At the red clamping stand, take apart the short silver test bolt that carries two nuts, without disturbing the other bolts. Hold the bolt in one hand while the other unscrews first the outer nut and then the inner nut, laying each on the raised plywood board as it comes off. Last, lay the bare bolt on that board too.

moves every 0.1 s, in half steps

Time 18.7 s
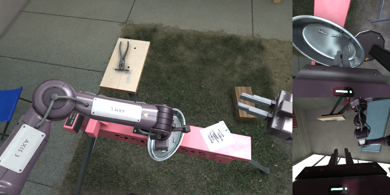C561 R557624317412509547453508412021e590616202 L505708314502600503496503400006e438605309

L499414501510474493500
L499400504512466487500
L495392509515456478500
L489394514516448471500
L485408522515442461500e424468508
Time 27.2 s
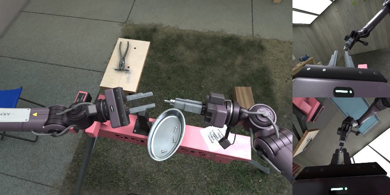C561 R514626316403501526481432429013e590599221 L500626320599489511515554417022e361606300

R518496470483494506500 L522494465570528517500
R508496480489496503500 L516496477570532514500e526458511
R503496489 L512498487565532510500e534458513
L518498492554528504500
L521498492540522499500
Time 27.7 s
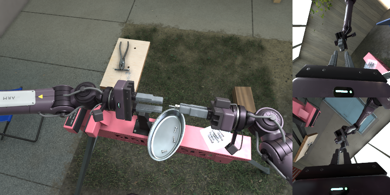C561 R516626313403500523484427434013e591602216 L505626315598500480492592462022e369597304

L514498494520512497500
L501498496506502497500
hold
hold
hold
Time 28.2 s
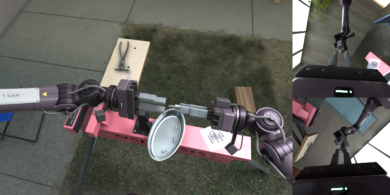C561 R516626313403500523484427434013e591602216 L506626315597500477493594467022e372596305

hold
hold
L499500499
hold
L496498499
hold
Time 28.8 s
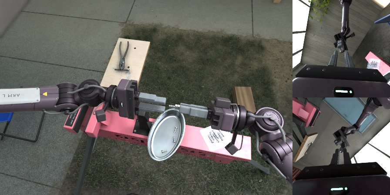C561 R516626313403500523484427434013e591602216 L507626315597500478493594467022e372596305

hold
L500498497
L511498497
L524498495500502500500
L527500492
L524500492
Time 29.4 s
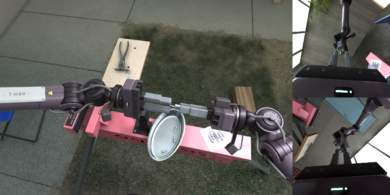C561 R516626313403500523484427434013e591602216 L511626314597500477492594467022e376597307

L517498494
L511498494
L504498496
L500498497
hold
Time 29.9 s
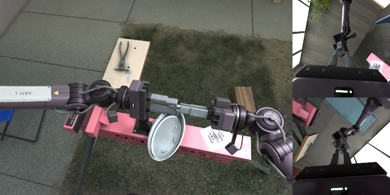C561 R516626313403500523484427434013e591602216 L515626314597500477492594467022e379597309

hold
L497498497500500500478
hold
hold
hold
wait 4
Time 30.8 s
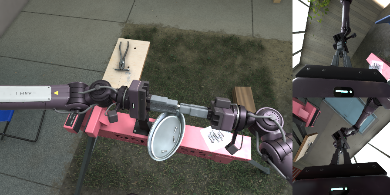C561 R516626313403500523484427434013e591602216 L515626314597500477492594467012e379597309

R497498497525500494500 L497498497475500506500
R497498497572500483500 L500498497430500516500
R497498497603500476500 L501498496399500522500e496526504
R494498497611500473500 L500498497388500526500
R494498497612500472500 L500500497388500526500
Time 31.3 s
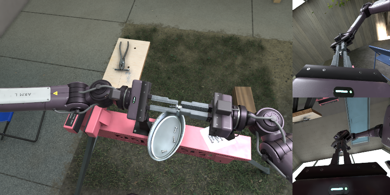C561 R517626313403500523477499403013e590598218 L515626314597500477479540411012e377601309

R493498496612500472500e491468527 L498500496388500526500e496528504
R493498496614500473500e488464530 L498498496388502526500
R494498497614500473500 L500498497389502527500
R494498497612500472500 L500500497388500528500
R494498497612500472500 L500500497386500527500
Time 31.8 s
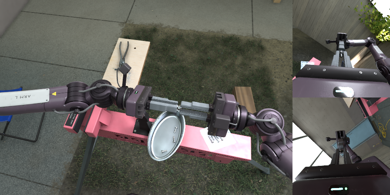C561 R517626313403500523489589455013e588590224 L515626314597500477482436425012e374609309

R494498497614500473500e484472534 L498498496388500526500e499528501
R494498497614500473500 L498498496389500527500
R494498497612500472500 L500498497389500527500
R494500497612500472500e484478534 L500498497388502526500e501526501
R494500497614498473500 L500498497388500526500
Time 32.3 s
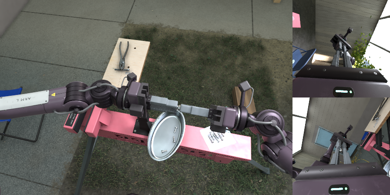C561 R517626313403500523514581558013e583583230 L515626314597500477505403522012e373617308

R493500499614498473500 L500498497386500527500
R493498499611500473500e492492517 L497498497386500527500e501528499
R494498497611500473500e499500507 L498496496388502526500
R496498496614500473500 L500498494388502526500
R494500497614500473500e500504506 L500498497388500526500e506526500
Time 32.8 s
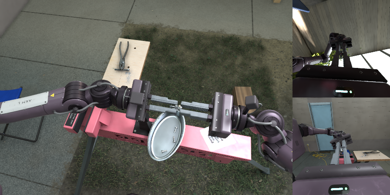C561 R517626313403500523523483596013e581580234 L515626313597500477523477595012e372624307

R493500499611500473500e506510500 L499498499388500526500
R494498497611500473500 L500496497388500526500
R496498496612500474500e500504506 L500496497389500527500
R494500497614500473500 L497498497388500526500
R494500497612500472500e499504507 L497498497388500526500e507528496
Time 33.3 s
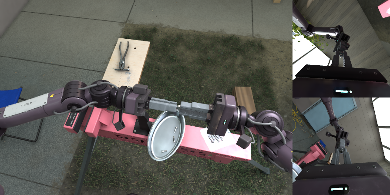C561 R517626313403500523507404528013e581580234 L514626313597500477514577562012e373631306

R496498499612500472500 L496498499388500526500
R497498497587500478500 L497496497413500519513
R497500497541500489500 L497498500459500508500
hold
hold
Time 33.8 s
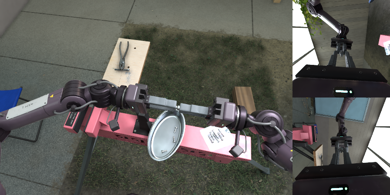C561 R516626313403500523495403478013e580579235 L514626314597500477504598517025e374636305

hold
hold
R496498499475500506500 L497500497525500494500
R496498499431500517500 L497500497569500483500e497476506
R497498497400500524500 L497498497600500476500
R500496497390500526500 L497498497611500473500
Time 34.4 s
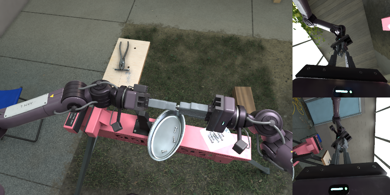C561 R516626313403500523506403524013e582582233 L514626314597500477514580558025e373632306

R500498497390500526500 L498498496611500473500
R497498497390500526500 L499498499611498473500e502470507
R497498497390500526500 L497498500611498473500
R497498497390502526500 L496498499610500474500
R497498497390502526500 L497500497610500474500
